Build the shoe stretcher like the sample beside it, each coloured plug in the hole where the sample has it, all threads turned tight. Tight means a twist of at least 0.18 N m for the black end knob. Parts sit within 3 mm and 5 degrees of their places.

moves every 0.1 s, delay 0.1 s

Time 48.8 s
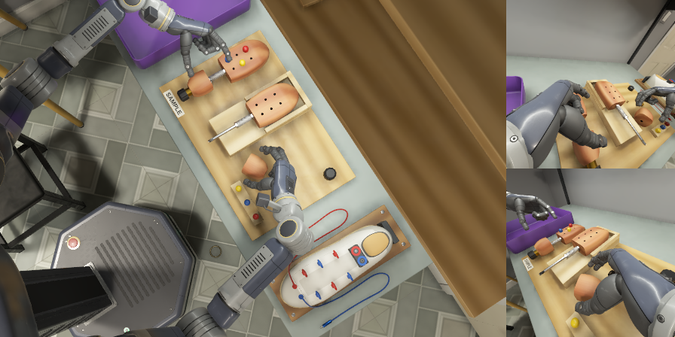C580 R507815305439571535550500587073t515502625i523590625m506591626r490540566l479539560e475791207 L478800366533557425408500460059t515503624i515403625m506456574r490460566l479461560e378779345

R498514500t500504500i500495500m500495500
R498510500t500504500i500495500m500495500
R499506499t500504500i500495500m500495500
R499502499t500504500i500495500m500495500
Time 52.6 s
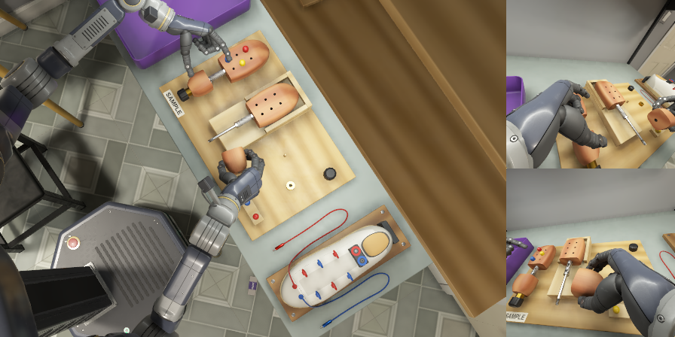C580 R494804307477570568595503530049t515513624i524576625m506577625r490543556l478541551e447803202 L478800366533557425408500460059t515503624i515403625m506456574r490460566l479461560e378778345

R488497501500514501500
R487497500500514500500
R487498500499514500500
R487499501499514501500t504530493i497485497
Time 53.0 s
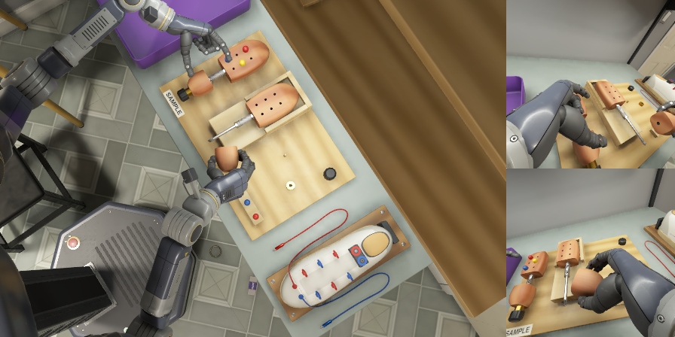C580 R489803308491570571600503509049t515513624i524576625m506577625r490543556l478541551e444804203 L478800366533557425408500460059t515503624i515403625m506456574r490460566l479461560e378778345

R487499502500515501500
R486499502500516501500
R485500502500517501500
R484501502500518501500
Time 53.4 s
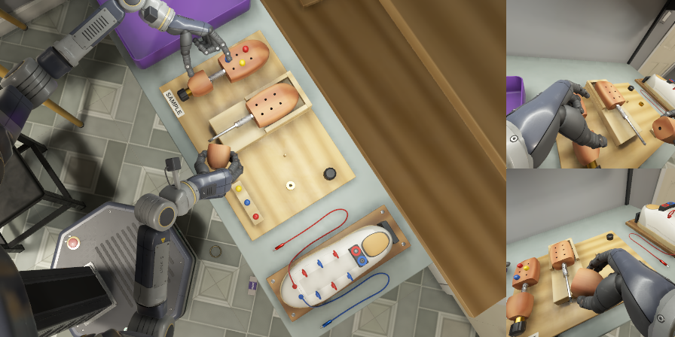C580 R484803309507570571599505486049t516513624i523576625m506577625r490543556l478541551e447803207 L478800366533557425408500460059t515503624i515403625m506456574r490460566l479461560e378778345

R483502503500519501500
R483503504500520501500
R482504504500522501500
R482506505500523501500t501530493
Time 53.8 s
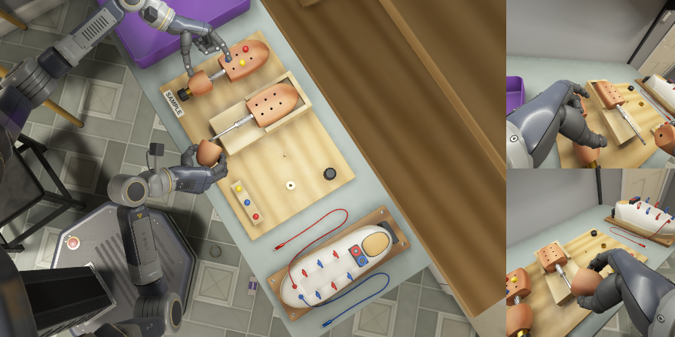C580 R477804311526570566591506458049t516513624i523576625m506577625r490543556l478541551e451800219 L478800366533557425408500460059t515503624i515403625m506456574r490460566l479461560e378778345

R484507505500522501500
R487508505500520501500e487488533
R490508504500518501500e482491526
R493509503500515501500e482492521
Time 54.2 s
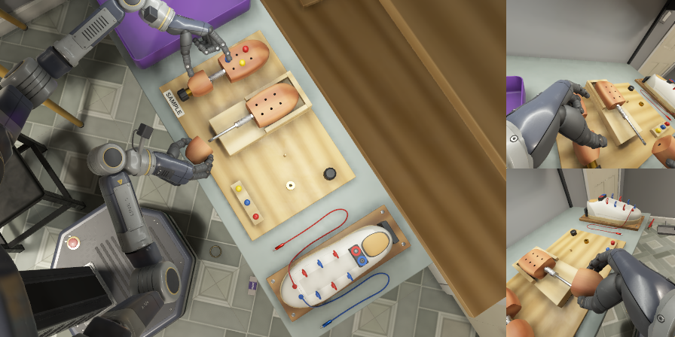C580 R471807313546571554571506430049t516513624i523576625m506577625r490543556l478541551e448795235 L478800366533557425408500460059t515503624i515403625m506456574r490460566l479461560e378778345

R496511503500512501500e484493517
R498511503500510501500e485493514
R499509503500507501500e488495510
R500507502500504500500e492496507
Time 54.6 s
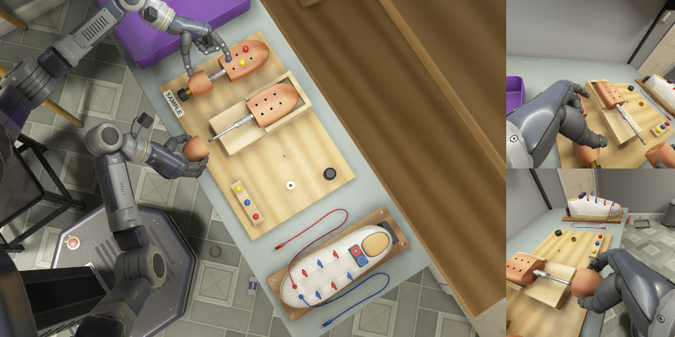C580 R469812315555571543556507417049t516513624i523576625m506577625r490543556l478541551e441791242 L478800366533557425408500460059t515503624i515403625m506456574r490460566l479461560e378778345

R500504500500502500500t501530493i499485497
hold
hold
hold
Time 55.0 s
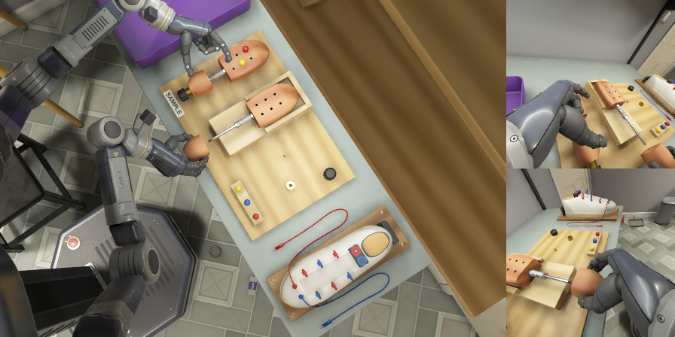C580 R469814315557572541552507415049t515513624i523576625m506577625r490543556l478541551e439791244 L478800366533557425408500460059t515503624i515403625m506456574r490460566l479461560e378778345

R501499500499499500500
R502499502498499499500e497499503
R503499503e495499504
R503499502499499499500e496498503
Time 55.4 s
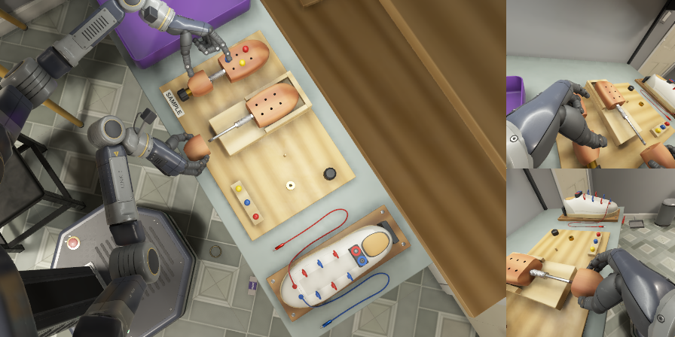C580 R470814316557572540553505415049t515513624i523576625m506577625r490543556l478541551e438790245 L478800366533557425408500460059t515503624i515403625m506456574r490460566l479461560e378778345

R504498502e497498502
R504499501e497498502
R504499501e497499502
R504499501e497499503
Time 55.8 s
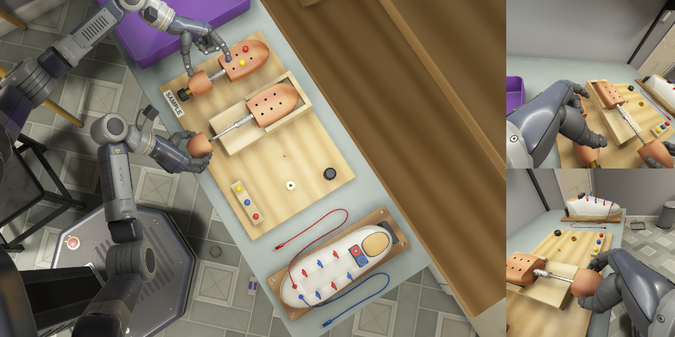C580 R472814317557572540554504416049t515513624i523576625m506577625r490543556l478541551e437790245 L478800366533557425408500460059t515503624i515403625m506456574r490460566l479461560e378778345

R504499501e497499503
R503499501e497498502
hold
R500499499
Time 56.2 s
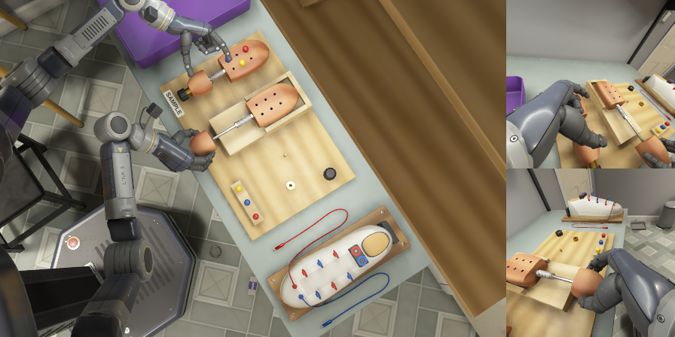C580 R473814318557572540554504416049t515513624i523576625m506577625r490543556l478541551e435790246 L478800366533557425408500460059t515503624i515403625m506456574r490460566l479461560e378778345

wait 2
R502499500
R505499502
R509498504
R512498506
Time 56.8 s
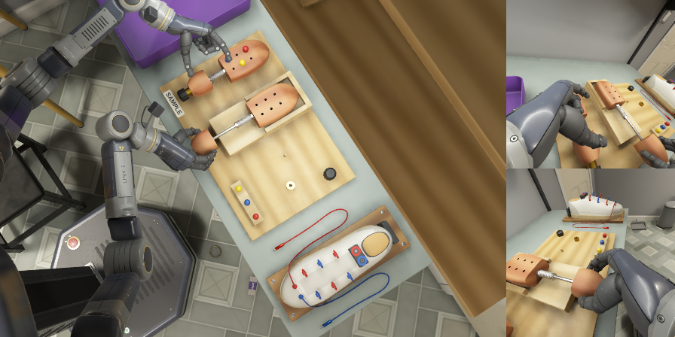C580 R475814319557572540554504416049t515513624i523576625m506577625r490543556l478541551e435789246 L478800366533557425408500460059t515503624i515403625m506456574r490460566l479461560e378778345

R514499507
R516499508
R517499509
R517499509
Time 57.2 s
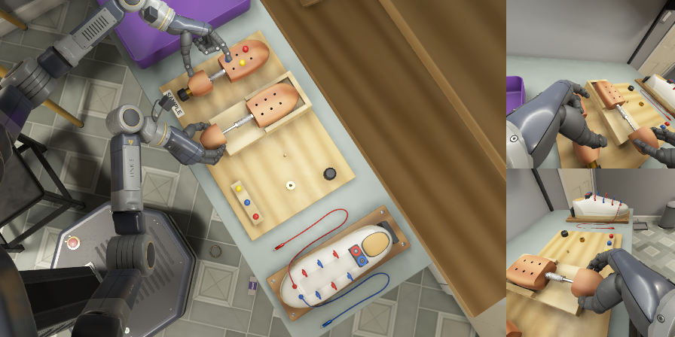C580 R481814323557572540554504416049t515513624i523576625m506577625r490543556l478541551e437786250 L478800366533557425408500460059t515503624i515403625m506456574r490460566l479461560e378778345

R515500508
R512500506
R508499503
R505499501
